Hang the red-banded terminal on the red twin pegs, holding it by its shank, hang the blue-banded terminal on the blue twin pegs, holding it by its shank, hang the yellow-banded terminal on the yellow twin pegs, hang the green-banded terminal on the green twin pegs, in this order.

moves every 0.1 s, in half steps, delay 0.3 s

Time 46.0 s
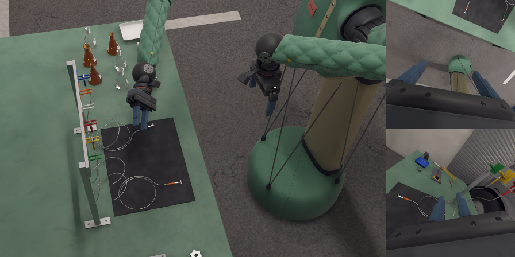C553 R464850515500524403440422481029e490811690 L561793501500600500465500594110e675706455

R503528543524476523500
R504530541524478523500
R504528541524480523500e493454484
R504530541525480521500e495456481
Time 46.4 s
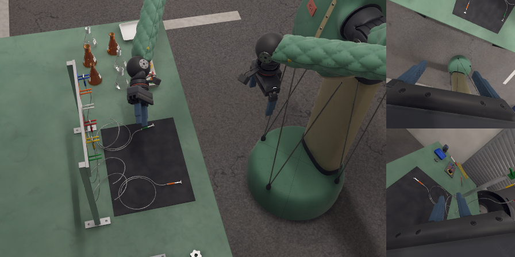C553 R465857523511540409458419459029e490805693 L561793501500600500465500594110e675706454

R503528540528480520500
R503532540528480520500
R503534540528480520500
R500532541528480520500
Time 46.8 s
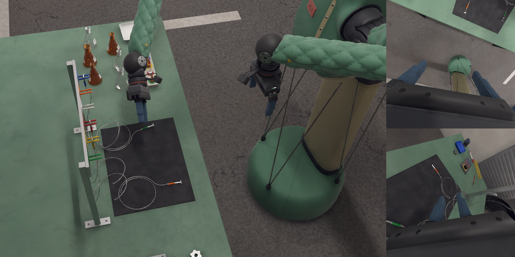C553 R465864531517557420478423441029e488794693 L561793501500600500465500594110e675707454

R501530539530482519500
R502532538530482519500
R503532536529482518500e499462452
R500536537530482517500e500472447
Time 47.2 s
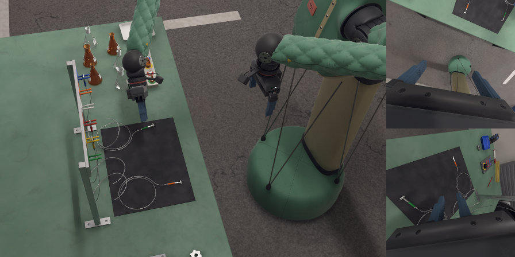C553 R465871539518574435499434424029e488784690 L561793501500600500465500594110e675706454

R499534534531482517500e501474441
R499536534532482516500
R500538532532484516500
R500538530532484516500
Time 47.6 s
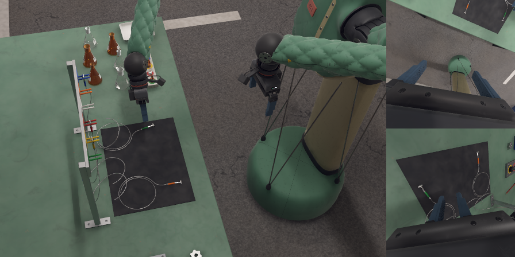C553 R465879547514588455517453414029e488775682 L561793501500600500465500594110e675707454

R499536527533484514500e503508433
R500534521530484512500e501530445
R500530516526486510500e502530444
R500522512518490508500e503518449
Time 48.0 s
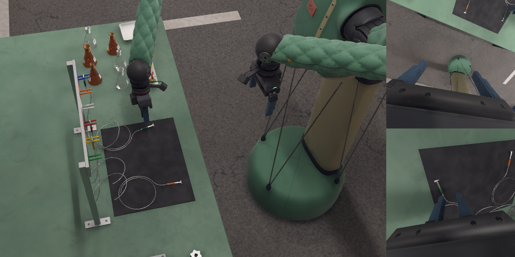C553 R465887553508597478533477408029e489768671 L561793501500600500465500594110e675706455

R501514507513494505500e504516456
Re501518473
hold
hold
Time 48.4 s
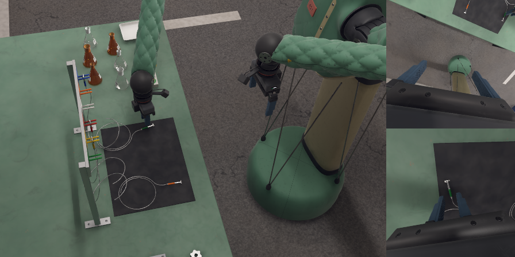C553 R464894556502600496542495409029e489770662 L561793501500600500465500594110e675706455

hold
hold
hold
R503512502e497540494
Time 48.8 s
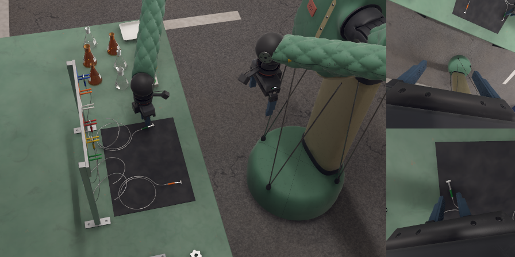C553 R464895556501600500544500410029e489770660 L561793501500600500465500594110e675706455

R505526503e494564499
R505536503501502503500e496564495
R501536503e500544484
R502530501
R502520501
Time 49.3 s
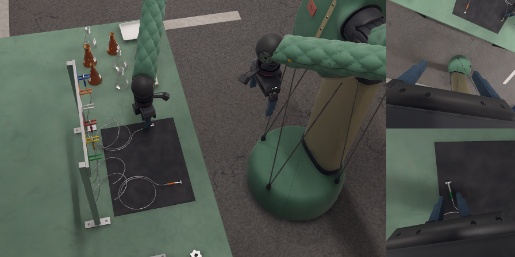C553 R465898556501600500544500410029e489775662 L561793501500600500465500594110e675706455

R502508501
hold
hold
R503496504500500500472
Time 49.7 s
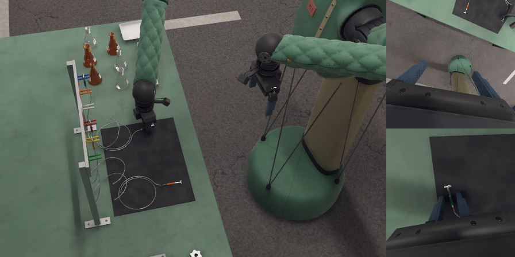C553 R465905556500600500543500410029e489780660 L560793501500600500465500594110e675706455

hold
hold
hold
hold
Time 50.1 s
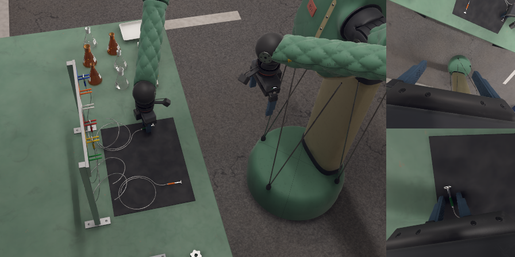C553 R465906556500600500543501410029e489781660 L561793501500600500465500594110e675706455

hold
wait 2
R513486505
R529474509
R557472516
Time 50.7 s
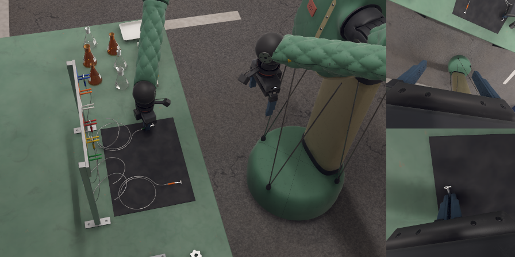C553 R465906556500600501543501410005e489780660 L561793501500600500465500594110e675706455

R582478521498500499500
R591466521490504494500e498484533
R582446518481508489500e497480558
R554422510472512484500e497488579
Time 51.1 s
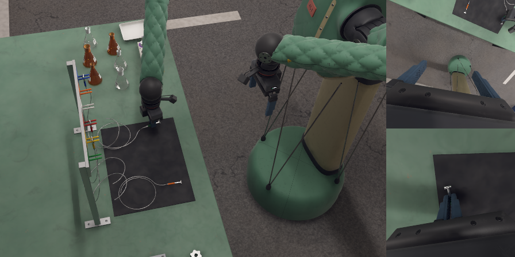C553 R473902558500600500543500410006e489776663 L561793501500600500465500594110e675706455

R531402501469514483500e500494591
R512390495467514482500e502498591
R504392493467514482500e504508583
R499390490467516482500e506514584
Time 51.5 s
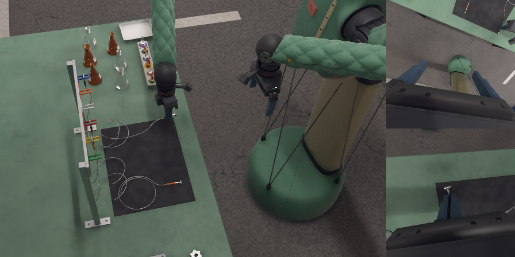C553 R487889561506599485536484408005e488770675 L561793501500600500465500594110e675706455

R496394491467514482500e507522577
R494396490467514482500e508528568
R493396487467516482500e507530557
R493398480468516480500e506528542
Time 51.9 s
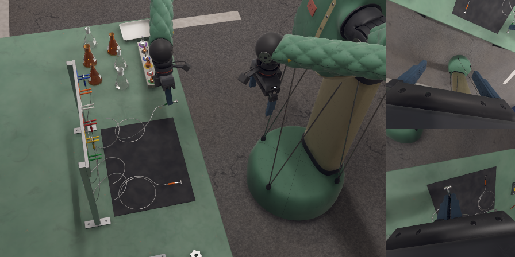C553 R488867559516591461522459412005e490768695 L561793501500600500465500594110e675706455

R494404474468516480500
R497408464468516480500
R497408455468516480500
R500416447470516481500e495536493
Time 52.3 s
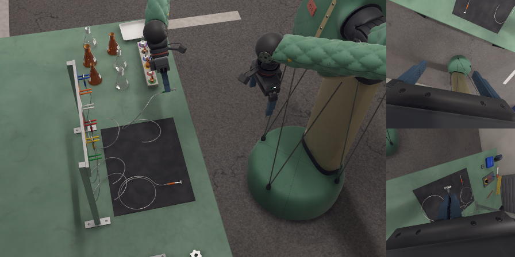C553 R487846555522577440506438422005e492771709 L561793501500600500465500594110e675707454

R501422441470518481500e492536477
R504432436468518480500e491540467
R505442434470518481500e490546465 Le481498501
R505446429470518479500e489548455
